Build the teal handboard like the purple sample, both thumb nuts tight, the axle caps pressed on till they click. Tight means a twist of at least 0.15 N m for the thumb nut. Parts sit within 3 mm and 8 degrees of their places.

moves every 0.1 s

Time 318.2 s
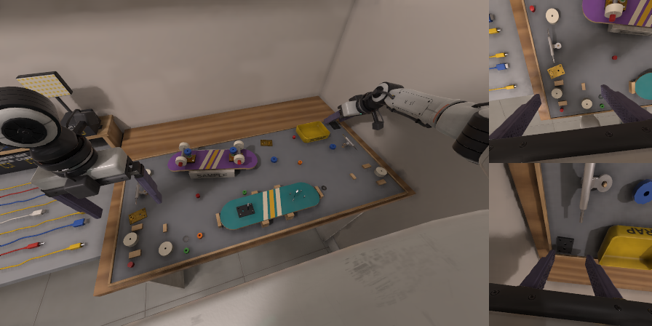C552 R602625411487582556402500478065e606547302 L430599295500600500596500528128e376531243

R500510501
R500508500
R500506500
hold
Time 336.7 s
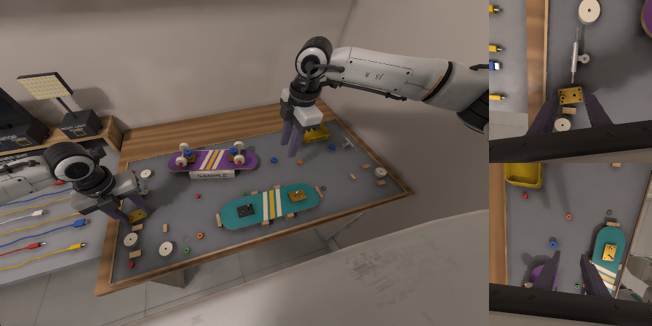C552 R536600344500600500527500404042e602534308 L419629301500600500587500550049e376543241

L530480501500503500500
L541484501500504500500
L546488501499504500500
L548489501500504500500
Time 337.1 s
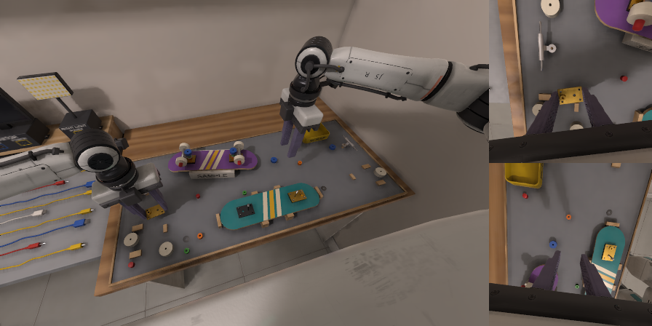C552 R536600344500600500527500404042e601534308 L437622301500600500589500545049e381542250

L549489501500504499500e522497530
L549490501500504499500
L549490501500504500500
L549490501500504500500
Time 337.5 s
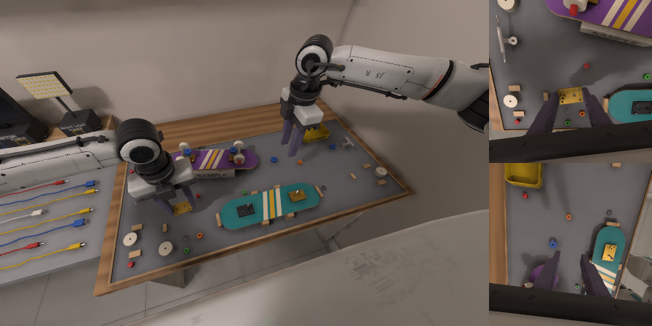C552 R536600344500600500527500404042e601534308 L459616302499600500592501539049e392541264

L549490501500504499500
L549490501500504499500
L548490501500503500500
L549490501500504500500e540495522
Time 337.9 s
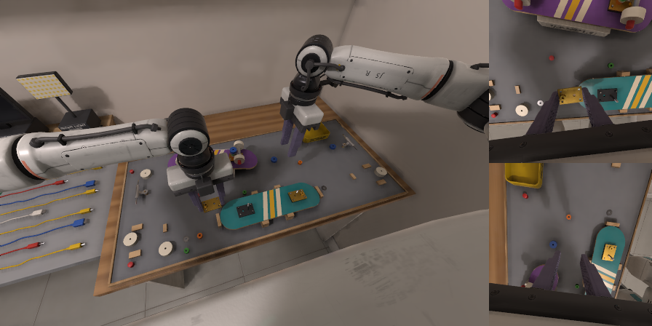C552 R536600344500600500527500404042e601534308 L478613302500600500594501535049e408541275

L549490501500504499500e541495519
L547491501501504499500e539497515
L542493501501504499500e538497512
L528501501
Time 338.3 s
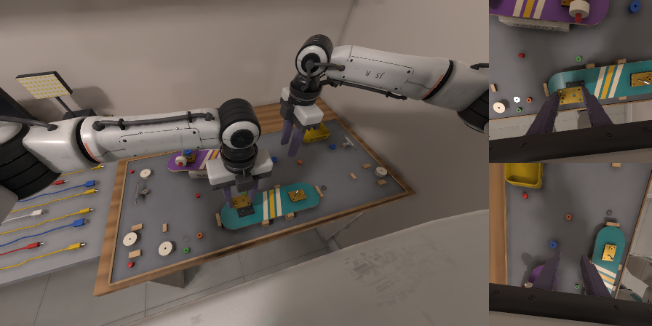C552 R536600344500600500527500404042e601534308 L500609303500600500596500528049e426539283

L514508500
L505508500
hold
hold
hold
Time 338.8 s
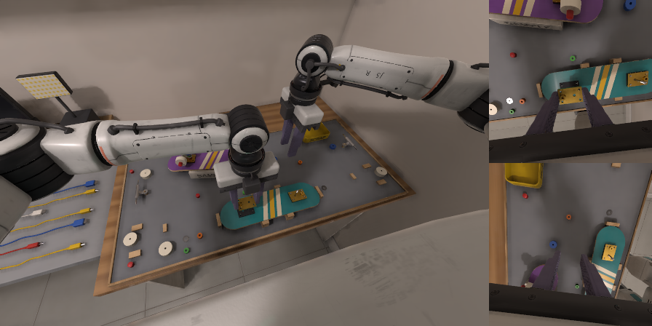C552 R536600344500600500527500404042e601534308 L502611303500600500596500528049e429540283

L499502500
L499505500
L499507500
L499507501
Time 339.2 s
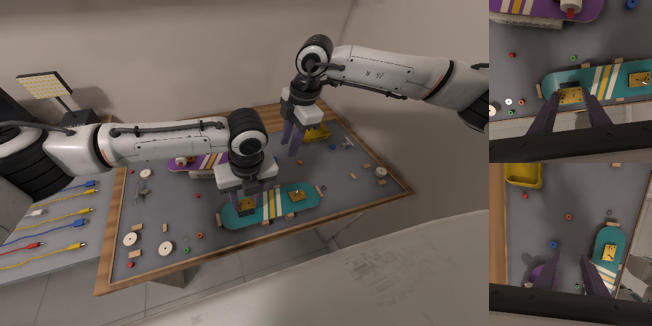C552 R536600344500600500527500404042e601534308 L502613303500600500596500528049e429542283

L500505501
L500502500
hold
hold
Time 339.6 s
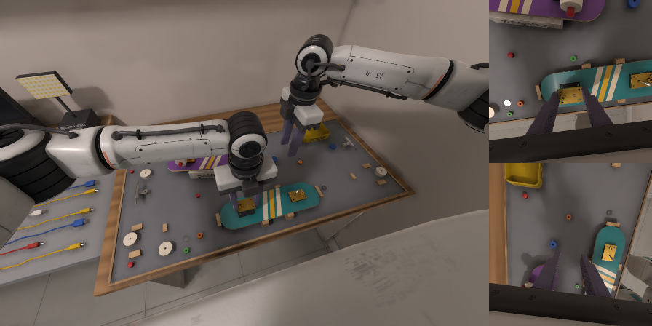C552 R536600344500600500527500404042e601534308 L502614303500600500596500528049e429542283

L500506500
L500512500
L500514500
L500512500
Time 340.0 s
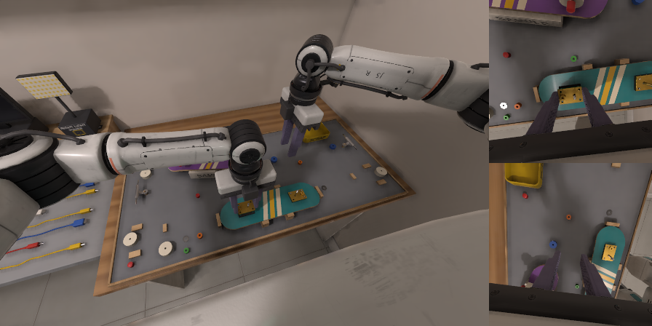C552 R536600344500600500527500404042e601534308 L502619303500600500596500529049e430544283

L500510500
L500509500
L500507500
L500504500
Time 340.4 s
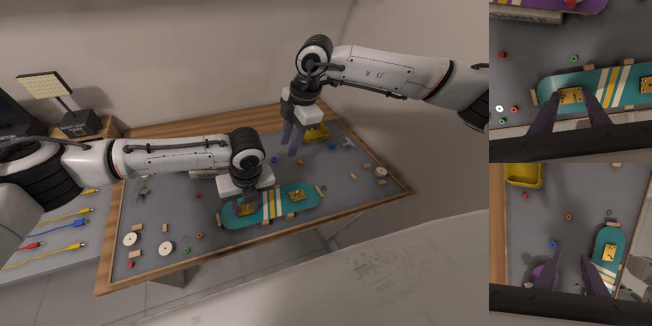C552 R536600344500600500527500404042e601534308 L502623303500600500596500528049e430547282

L500502500
hold
hold
L500501500500500500514
L500501500500500500509
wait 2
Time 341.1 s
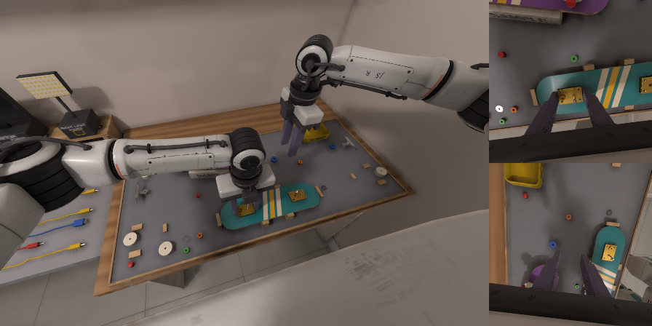C552 R536600344500600500527500404042e601534308 L502623303500600500596500528052e430547282

hold
hold
R505504502500500500489 L500493500
R513512506 L500482500
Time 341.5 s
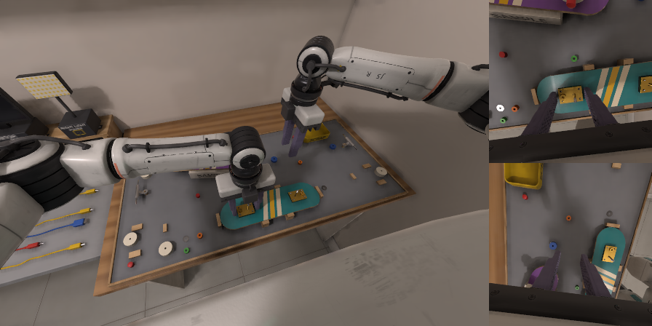C552 R537601344500600500528500404042e602534307 L502621303500600500596500528058e430546282

R522521511 L501474500
R529528515 L500472500e500482503
R532531516 L493473503
R532531515500499500500 L482474507
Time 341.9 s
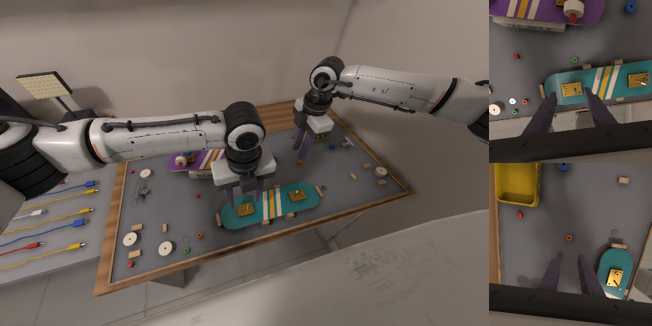C552 R550613351500600499528499404031e607538304 L499609304500600501596500529058e428540283

R524528512 L471476512
R513522507501500500500e503503497 L463479516
R504514502 L461482516
R501506501 L462483516
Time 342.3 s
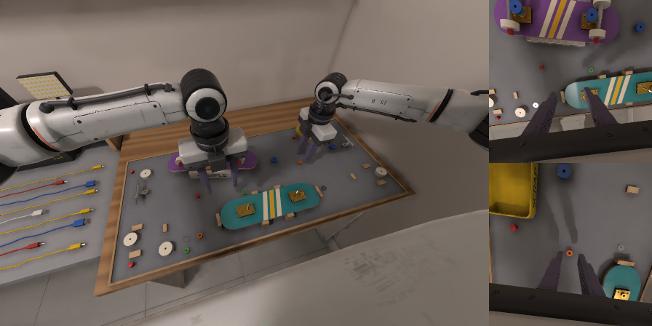C552 R555622353500600500528500404031e608540302 L484600311501600501596499528058e416535280

L470491512
L482502508
L492507503
L498505501
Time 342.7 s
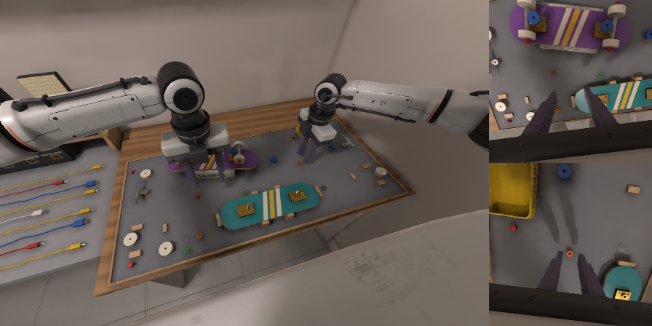C552 R555622354500600500528500404031e608540302 L477600313500600500596500528058e410534277

hold
hold
hold
R499511500
R498521501
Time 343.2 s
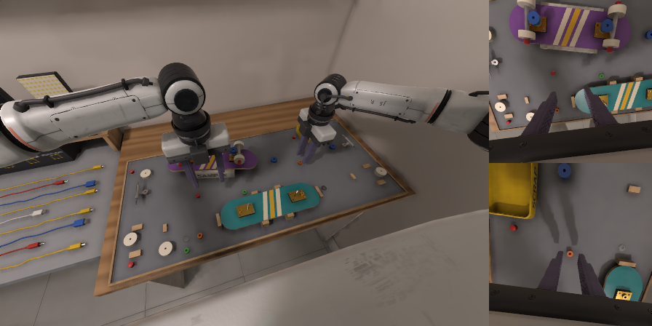C552 R555624354500600500528500404031e608541303 L477600313500600500596500528058e411535277

R499520501
R500512501
R500506500
hold
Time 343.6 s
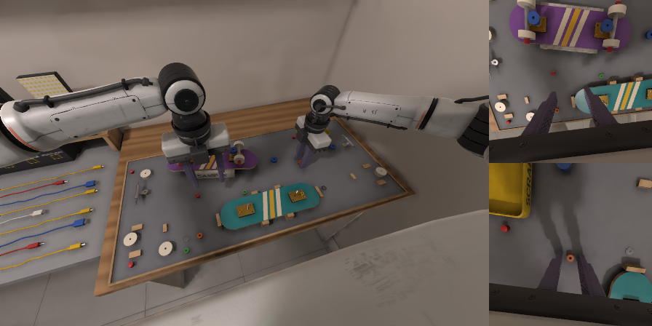C552 R555630354500600500528500404031e607544303 L477600313500600500596500528058e411535277

hold
R500499500500500500476
hold
hold
hold
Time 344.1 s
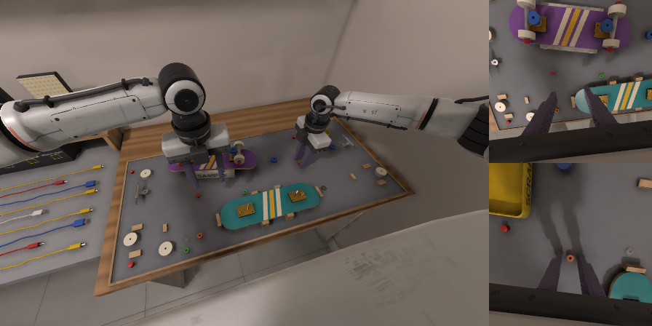C552 R555630354500600500528500404024e607544303 L477600313500600500596500528058e411535277

hold
hold
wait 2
R500494500
R499486498
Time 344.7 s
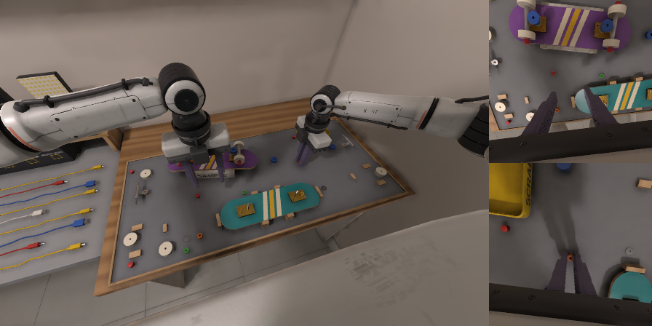C552 R555629354500600500528500404014e607543303 L477600313500600500596500528058e411535277

R495479486
R491475473
R488476462
R486479456
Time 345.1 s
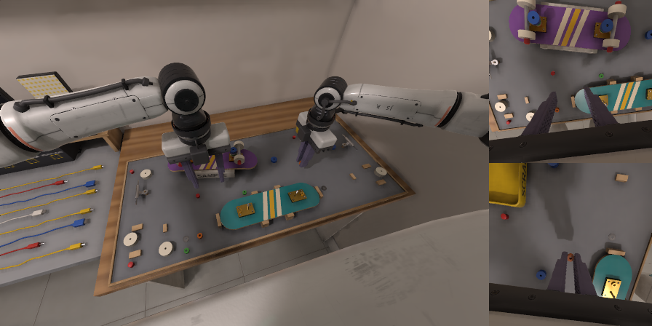C552 R552620346500600501528501404014e612540300 L477600313500600500596500528058e411535277

R485480454
R484480454
R484481455
R486484458
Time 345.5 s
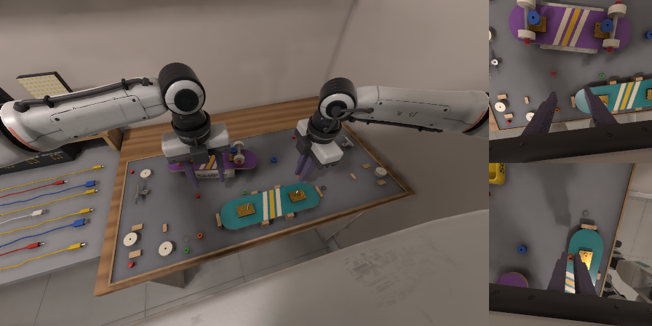C552 R544610323500600501528501404014e615537297 L477600313500600500596500528058e411535277

R491495470e499497501
R495506484e497500502
R497507494e499502501
hold
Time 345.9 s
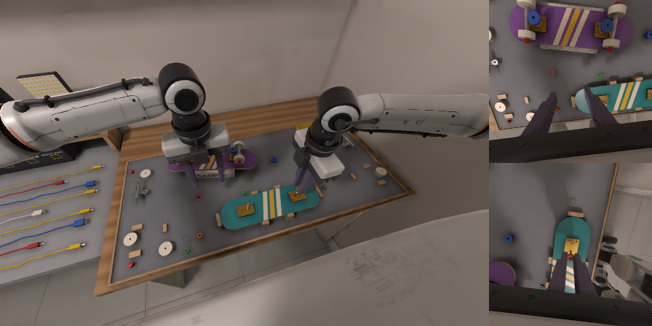C552 R541610314500600500528500404014e614537297 L477600313500600500596500528058e411535277

hold
hold
R500502500
R500505500
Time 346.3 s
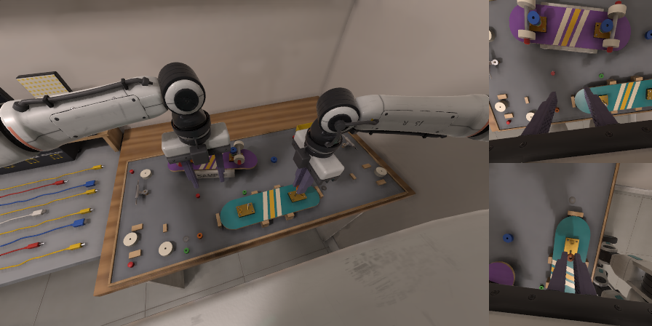C552 R541611314500600500528500404014e614537297 L477600313500600500596500528058e411535277

R500507499
R500508499
R500505500
hold
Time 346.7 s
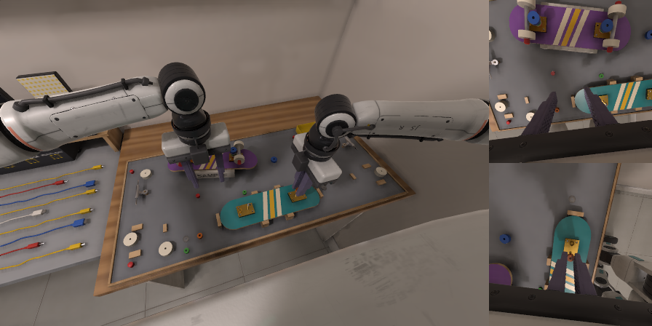C552 R541613314500600500528500404014e614538297 L477600313500600500596500528058e411535277

R500500500
hold
R500501500
R500507500
R500514500
R500515500
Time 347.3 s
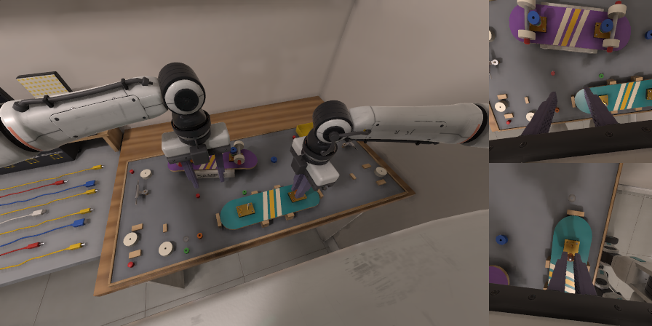C552 R541616314500600500528500404014e614540297 L477600313500600500596500528058e411535277

R500513500
R499509500
R500506500
R500503500
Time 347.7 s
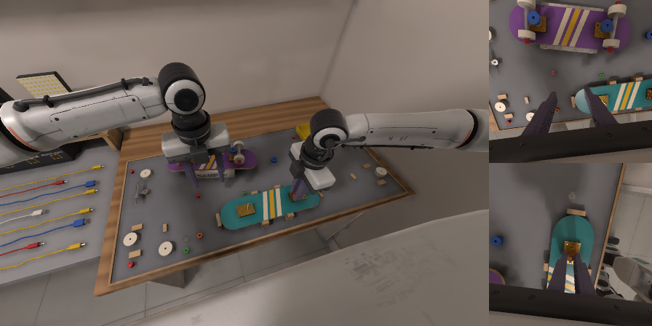C552 R541621314500600500528500404014e614541298 L477600313500600500596500528058e411535277

hold
hold
R500501500500500500514
R500501500500500500509
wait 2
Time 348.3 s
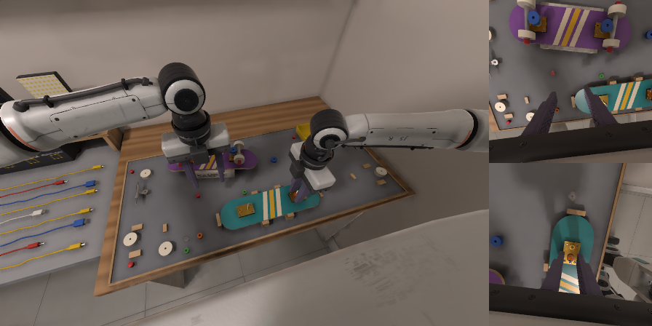C552 R541621314500600500528500404026e614541298 L477600313500600500596500528058e411535277

hold
hold
R500489500 L498503495500497500473
R500470500 L496509487500490500500
